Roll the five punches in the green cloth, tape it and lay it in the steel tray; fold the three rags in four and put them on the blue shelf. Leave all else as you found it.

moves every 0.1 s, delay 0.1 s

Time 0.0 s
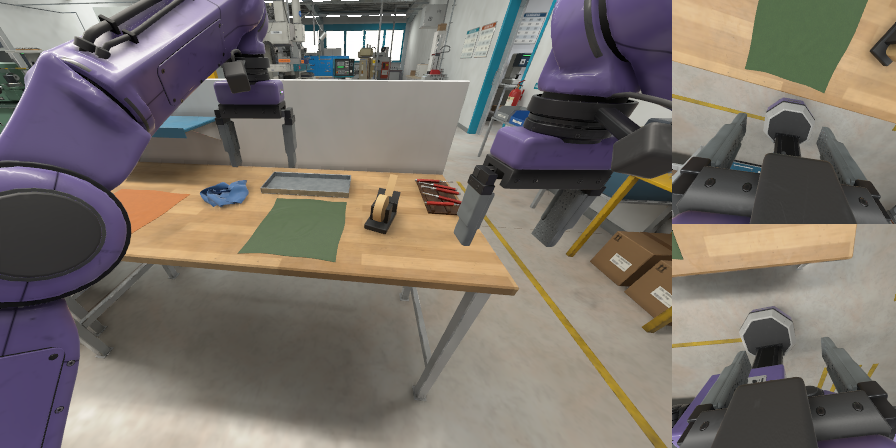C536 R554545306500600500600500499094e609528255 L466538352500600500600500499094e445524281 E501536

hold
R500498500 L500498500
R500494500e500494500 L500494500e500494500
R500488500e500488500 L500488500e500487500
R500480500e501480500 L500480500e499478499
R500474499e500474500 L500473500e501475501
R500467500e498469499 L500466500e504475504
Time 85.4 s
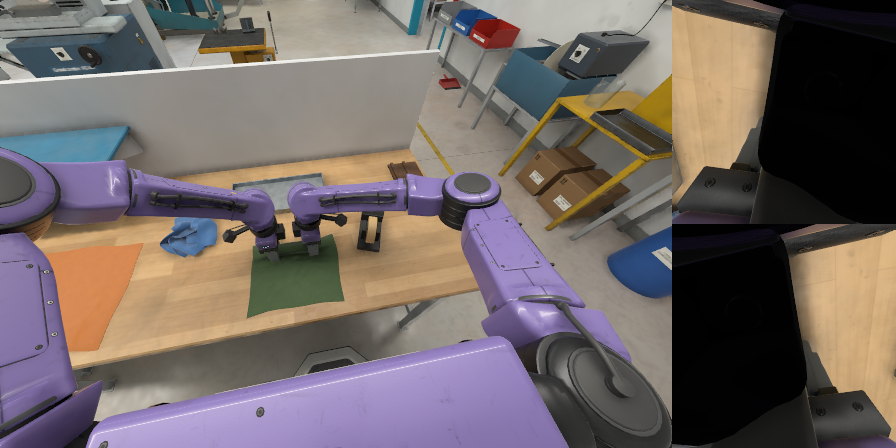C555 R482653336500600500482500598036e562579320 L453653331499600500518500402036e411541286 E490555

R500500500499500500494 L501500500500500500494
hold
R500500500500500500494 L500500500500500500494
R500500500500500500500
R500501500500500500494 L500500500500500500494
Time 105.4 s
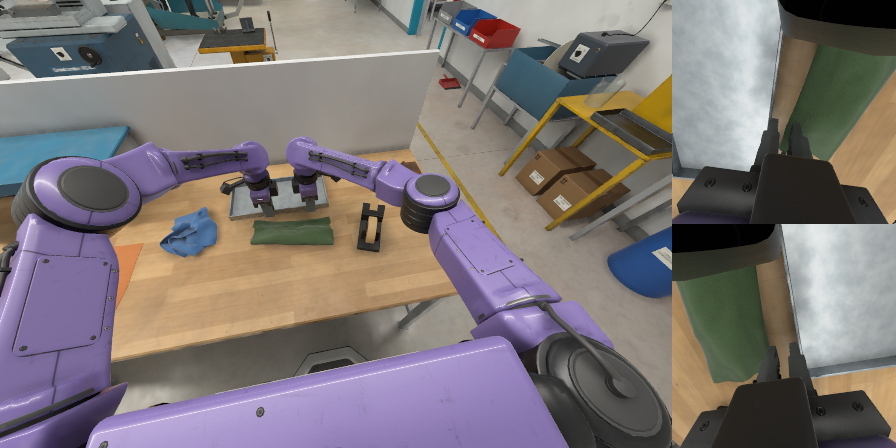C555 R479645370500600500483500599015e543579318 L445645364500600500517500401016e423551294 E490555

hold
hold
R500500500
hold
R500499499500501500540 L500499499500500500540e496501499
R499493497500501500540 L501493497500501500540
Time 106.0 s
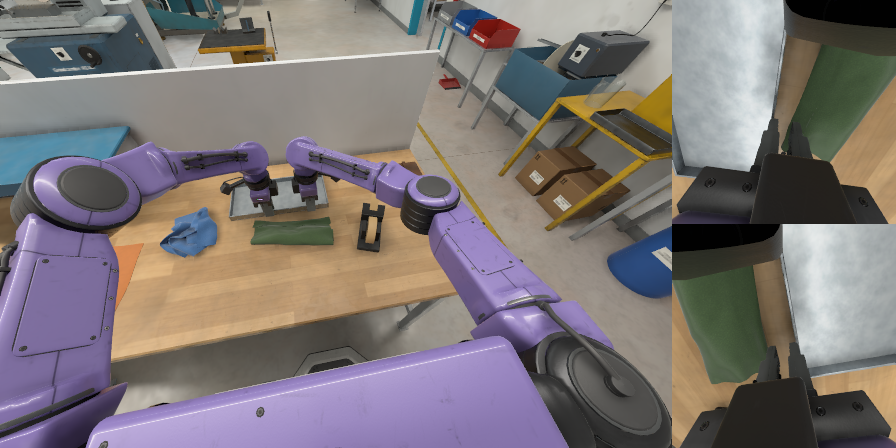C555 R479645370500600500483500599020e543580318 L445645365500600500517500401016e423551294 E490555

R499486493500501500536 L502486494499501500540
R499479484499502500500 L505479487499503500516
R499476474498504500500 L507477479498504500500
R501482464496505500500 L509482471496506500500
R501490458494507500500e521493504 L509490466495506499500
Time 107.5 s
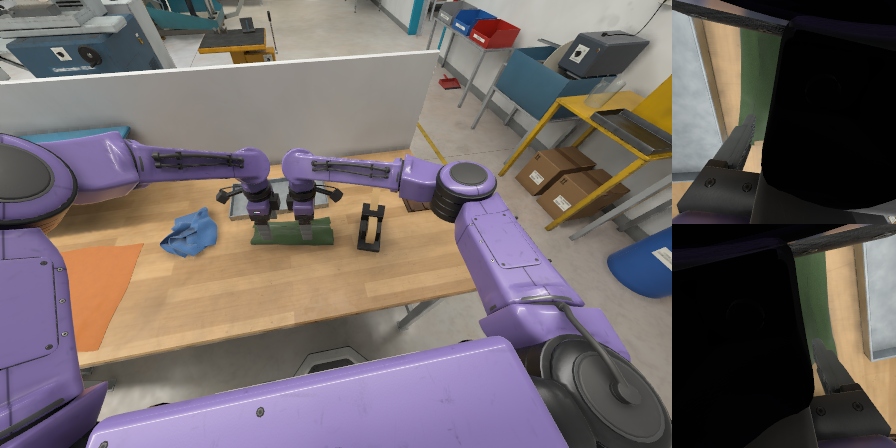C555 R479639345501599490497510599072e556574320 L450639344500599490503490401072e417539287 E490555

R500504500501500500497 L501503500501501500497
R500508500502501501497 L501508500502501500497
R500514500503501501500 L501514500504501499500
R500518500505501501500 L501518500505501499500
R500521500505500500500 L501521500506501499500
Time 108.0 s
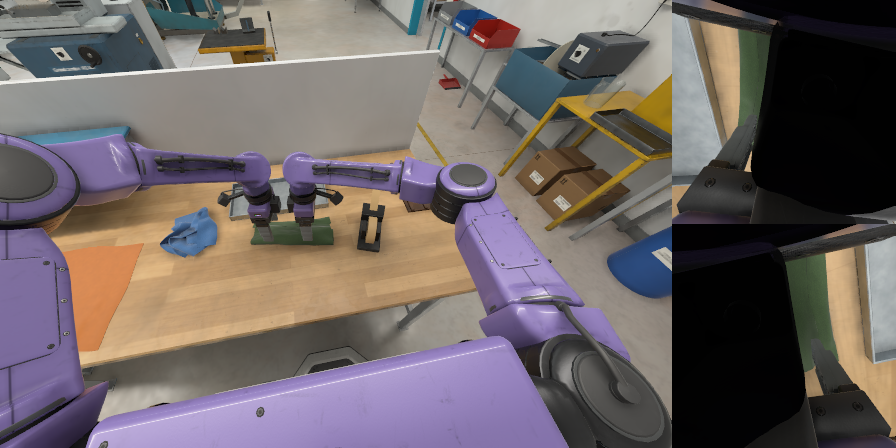C555 R479642345500600493498507600069e557575320 L451642344500600493502493400069e417540288 E490555

R499522499505500500500e501512499 L501522500505501500500
R499522500504500500500 L501522500504501500500
R500522499504500500500 L501521500504500500500
R500518500 L501518500503500500500
R500514499 L500514500
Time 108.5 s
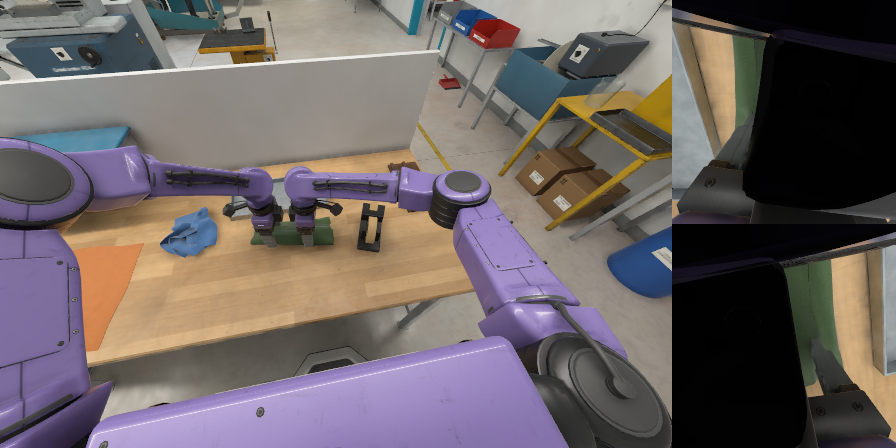C555 R479651345500600498498502600069e557579320 L451651344501600498501498400069e418542289 E490555

R500509500 L500509500
R500504500501500500500 L500505500501500500500
L500502500
hold
R500500500
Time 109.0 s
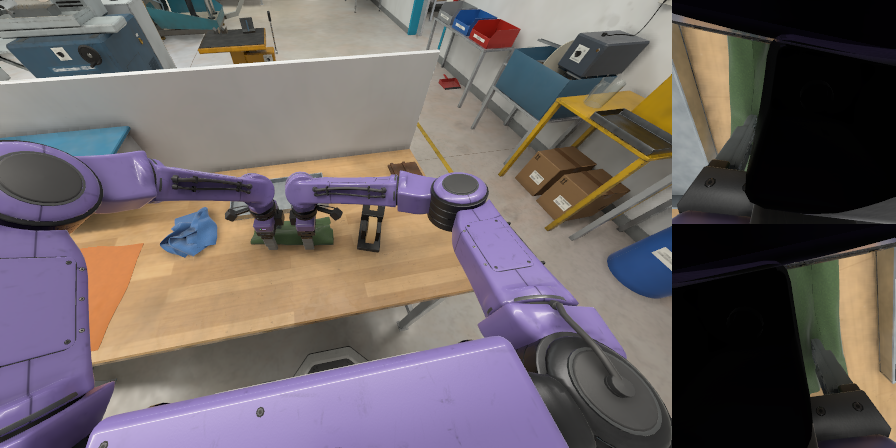C555 R479653345500600500498500600069e557580320 L451653344500600500501500400069e418543290 E490555

hold
R500500500500500500497 L500500500500500500497
hold
L500500500500500500497
R500500500500500500497
L500500499500500500497
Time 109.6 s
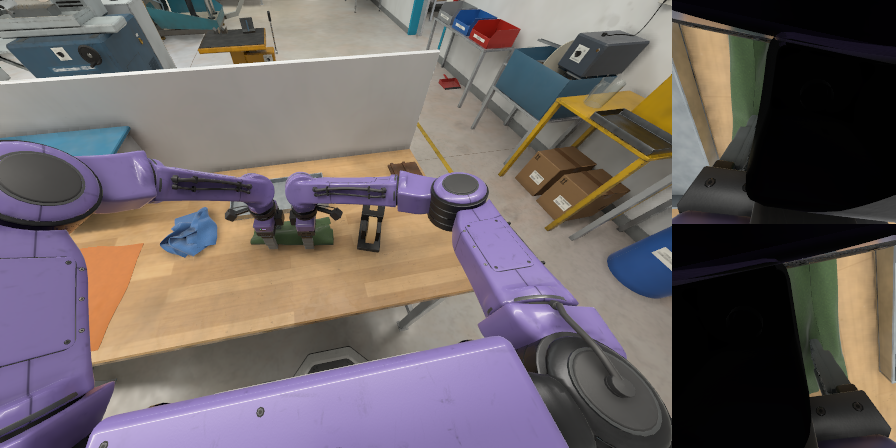C555 R479653345500600500498500600063e557580320 L451653344501600500501500400060e418543290 E490555

R500500500500500500497
L500500500500500500497
R500500499500500500497
L500500500500500500497
R500500499500500500497
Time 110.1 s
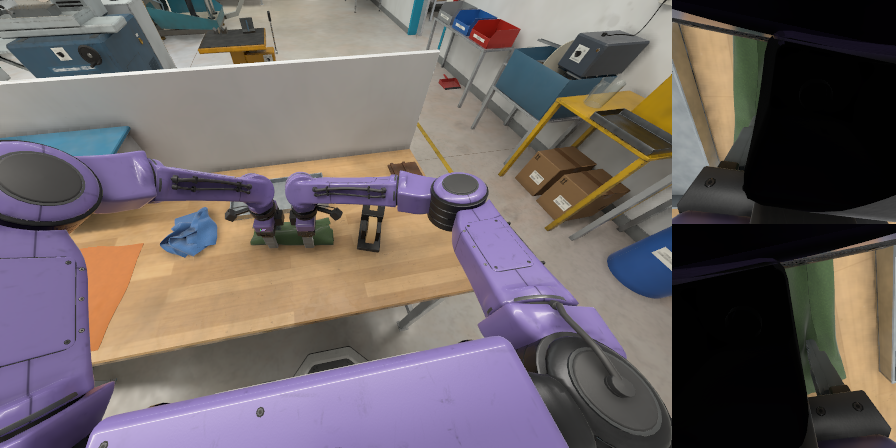C555 R479653345500600500498500600057e557580320 L451653344501600500501500400054e418543290 E490555

L500500499500500500497
R500500500500500500497
L500500500500500500497
R500500500500500500497
L500500500500500500497
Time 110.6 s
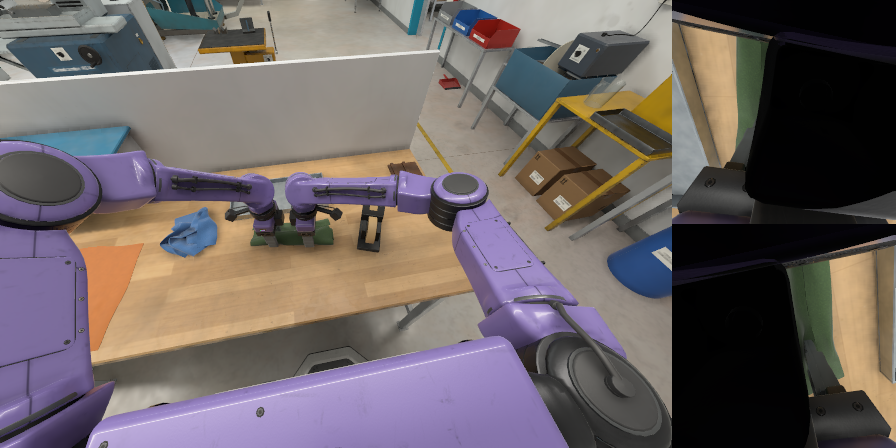C555 R479653345500600500498500600049e557580320 L451653344501600500501500400049e418543290 E490555

R500500500500500500497
L500500499500500500497
R500500500500501500497
hold
hold
hold
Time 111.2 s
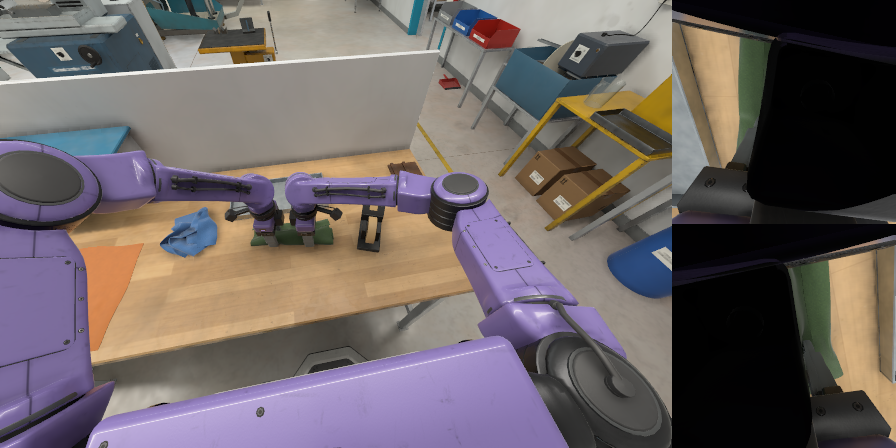C555 R479653345500600500498500600048e557580320 L451653344501600500502500400047e418543290 E490555

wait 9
R500500500500500500493 L500500500499500500493
hold
R501501500500500500493 L500500500500501500493
L500500500500501500493
R500500500500500500493 L500500500500500500493
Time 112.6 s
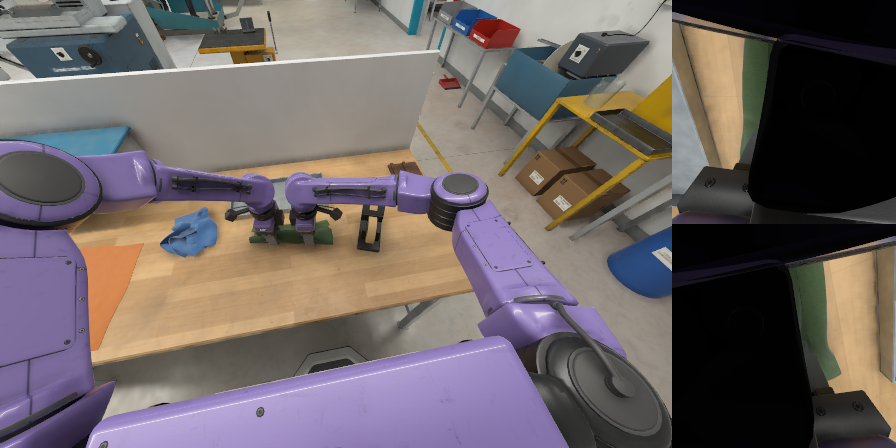C555 R479653345500600499498501600038e557580320 L451653344500600500501500400035e419543290 E490555

hold
hold
R500500501
hold
hold
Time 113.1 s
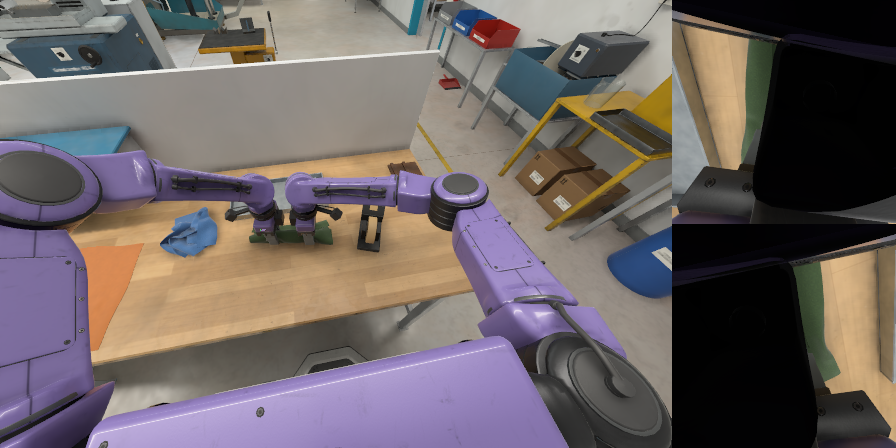C555 R479653345500600499498501600033e557580320 L451653344500600500502500400031e419543290 E490555

hold
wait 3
L500500500500501500497
hold
hold
R500500501500501500497 L500500500500500500497
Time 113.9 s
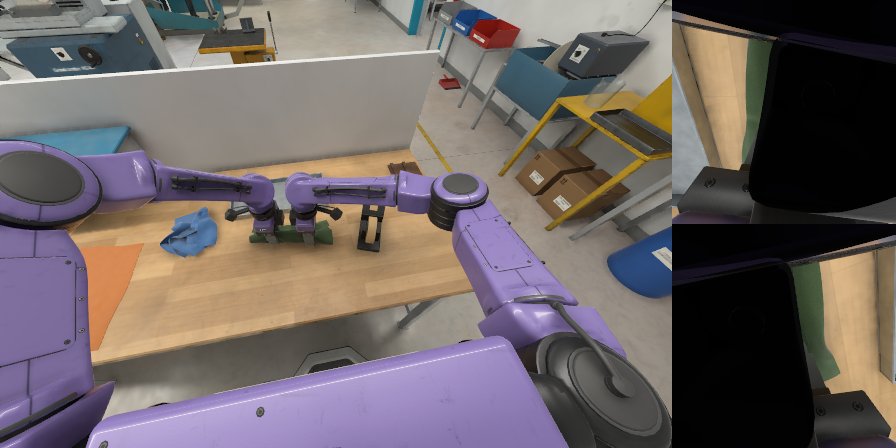C555 R479653345500600499498501600032e557580320 L451653344500600500501500400028e419543290 E490555

hold
L500500500500500500497
hold
L500500499500500500497
hold
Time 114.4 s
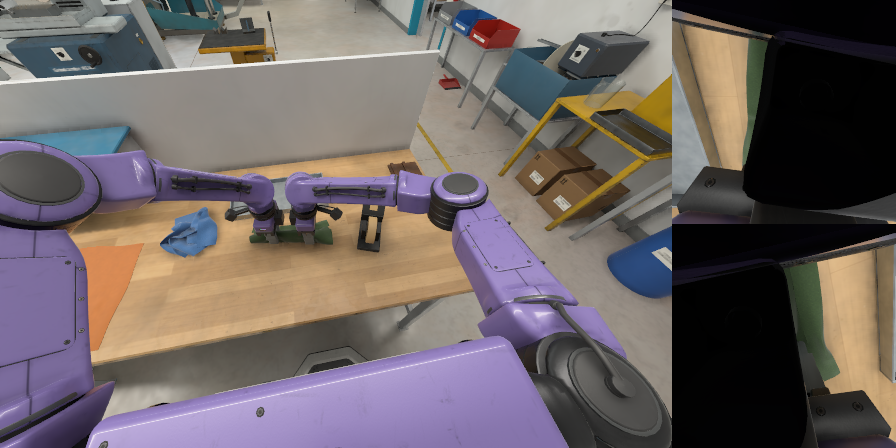C555 R479653345500600499498501600032e557580320 L451653344501600500502500400026e419543290 E490555

hold
R500499500 L500499500
R501495500 L501496499
R501491499501500500500 L501491498
R501486498501500501497e506494501 L501486497499500500497
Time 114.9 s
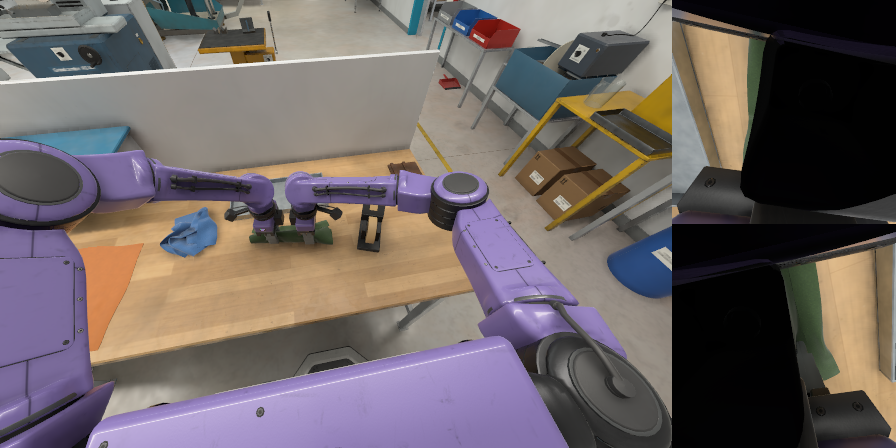C555 R479652345500600500498500600031e557579320 L451652344501600500502500400024e419542289 E490555

R501482496501499501497e507493501 L501482495499499501497
R501481493500499500497e505492501 L501481492
R501481491500498500500e505490501 L502482489500498501497
R502484489500497500497e505490501 L502484487500497500500
R502485488500497500500e508493500 L502485485500497500497
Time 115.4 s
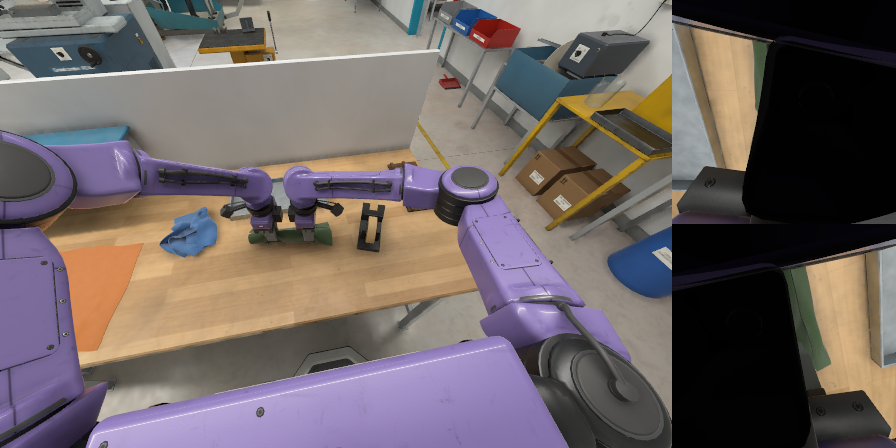C555 R480644342499600500496499600023e559575320 L452644341500600500504500400015e418536286 E490555

R503486488500497500497e507492500 L502485485500497500500e495485490
R503486488500497500500e507493500 L503486484500497500497
R503487487500497500497 L503486485500497500500
R502490491 L502490488500498500497
R501494494499499500497
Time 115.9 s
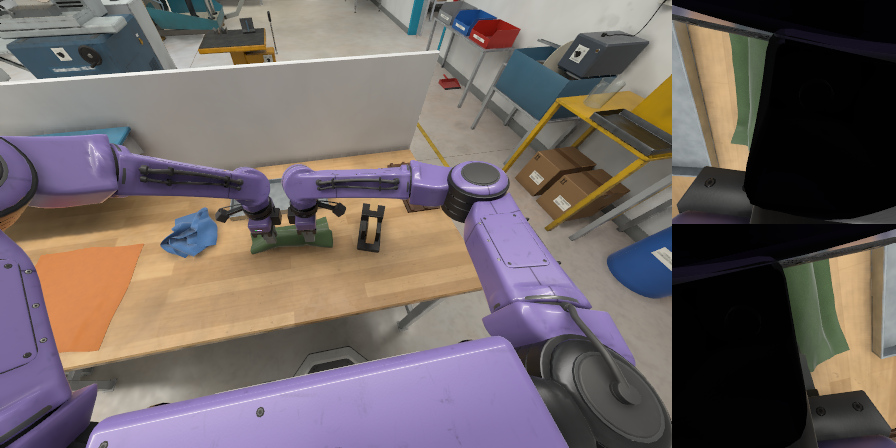C555 R481641338499600501492499600014e562573320 L453640335500600500508500400009e417531283 E490555

L500498497499499500497
R500499500500500500497
L500500500499500500497
R500500500500500500497
hold
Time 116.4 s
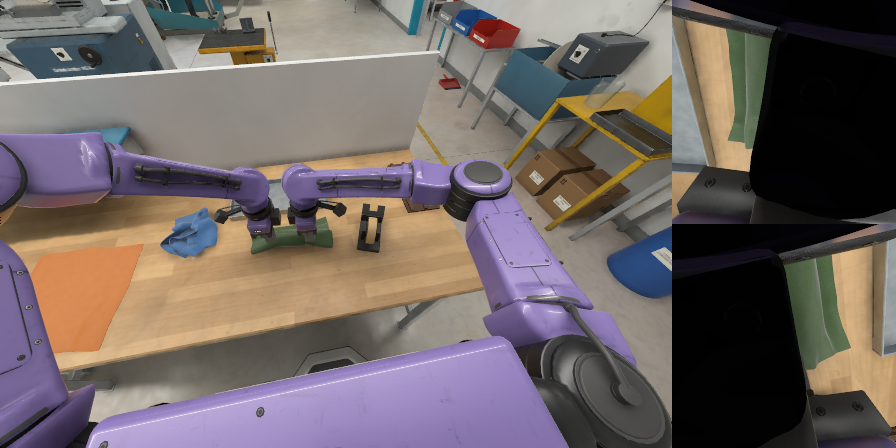C555 R481640337499600500492500600007e562573320 L453640335500600499508499400000e417531282 E490555

R500500499500500500497
hold
hold
R498500501500500500540 L493498498501499496534
R495499503500499500540 L484496497501497492500
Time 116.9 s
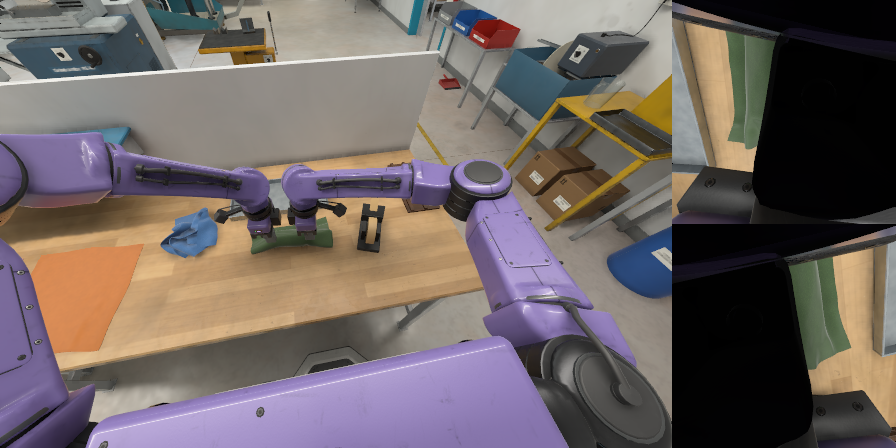C555 R481640337499600500492500600006e562573320 L452640334500600499508499400000e416531282 E490555

R491499504500499500540 L471492495502494486500
R487498505500499499531 L462490493503493482500
R484499506500499499500 L456490490503493479500
R483500506 L455491488504494477500
R481501507 L456493485504496477500
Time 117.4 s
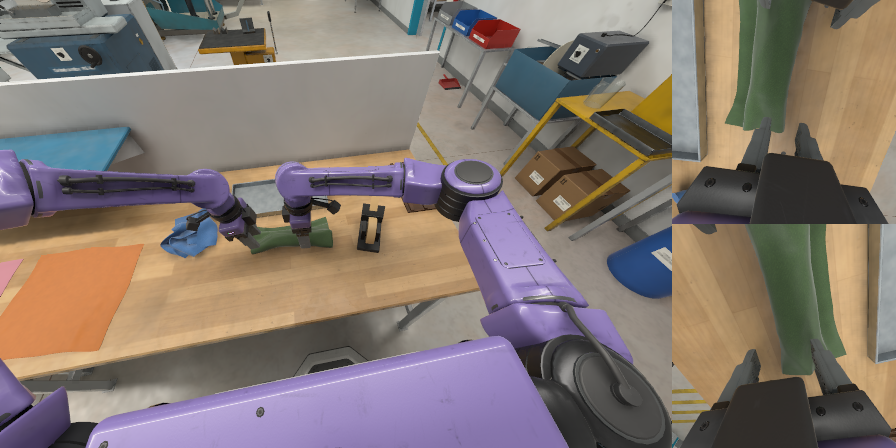C555 R476640339500600500491500600068e557573320 L439637332523597504516500401034e394534269 E490555

R480502506500500500500 L456495482504498477500
R478503506500501500500e477506497 L456496481504499477500
R478505505 L457497480504500477500
R481509505 L462497483503500479500
R485514504 L468497486503500482500
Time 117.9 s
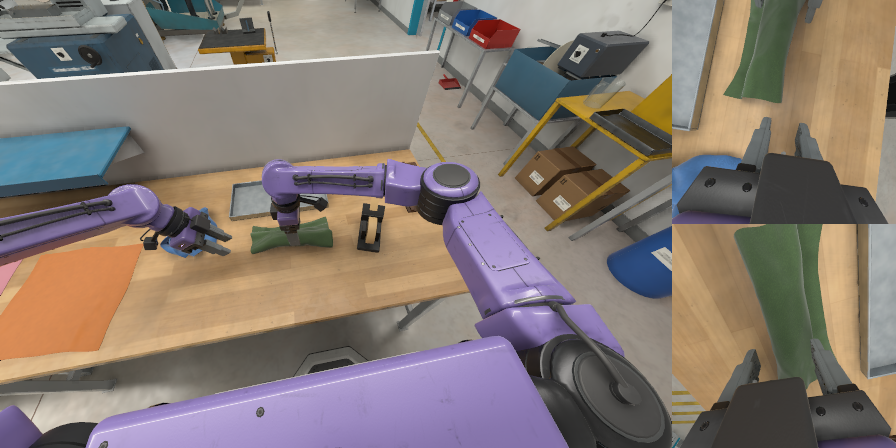C555 R468641342501600500492500600068e548574319 L422634325551585510518500402034e373550247 E490555

R491519503 L477498491502500487500
R496522501 L484499495501500490500
R499523501 L489499497501500493500
R500524500e497514498 L491499498501500494500
R500520500e498513498 L493498498501500495500
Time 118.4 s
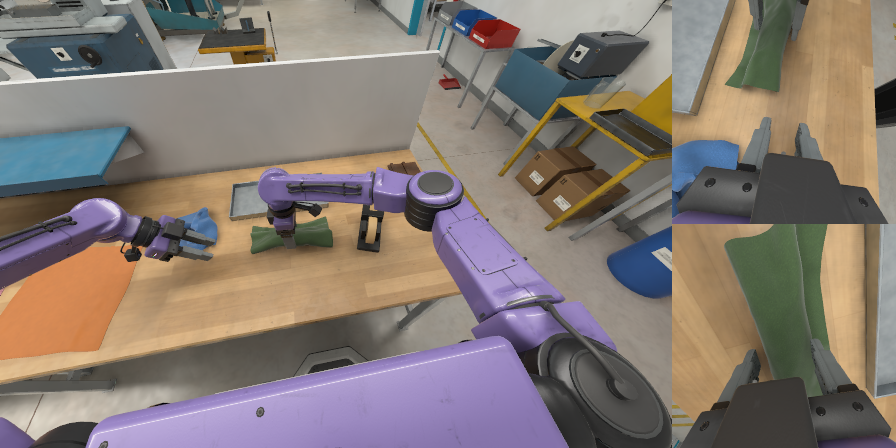C555 R465649342500600500492500600068e544578318 L415634322563577512518500402034e369557240 E490555

R500516499e499511498 L494499499
R500510500 L497499499500500498500
L499500500500500499500
hold
hold
